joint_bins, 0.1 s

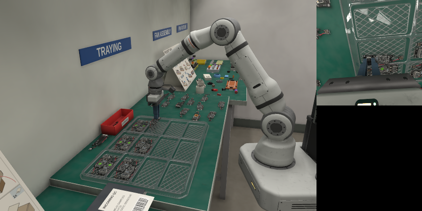R joints 29 29 97 0 54 -12, 537 -266 923, 0 0 -100, 30 96 0, 12. Torso joints 430. Base. Camera 490 873 1410, 3 -93 -35, -100 -2 -3

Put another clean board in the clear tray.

128 128 128 128 128 128 20 128 128 128 128
